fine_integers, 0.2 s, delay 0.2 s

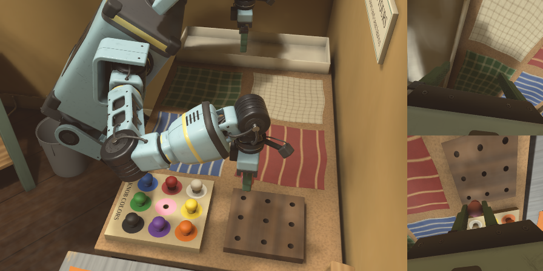R 425 -576 920, 1 0 -100, -14 -99 0, 31. L 431 29 962, 0 0 -100, 0 -100 0, 110. Base. Camera 346 -1299 1730, -3 74 -67, 100 3 -1
42464,-57598,92012,31338,-2159,229,3084,43108,2938,96170,31408,5,-4,11000,0,0,0

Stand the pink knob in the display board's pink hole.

33791,-57920,91976,31422,-2296,57,2607,43111,2935,96150,31413,3,-4,11000,-7,-3,-2
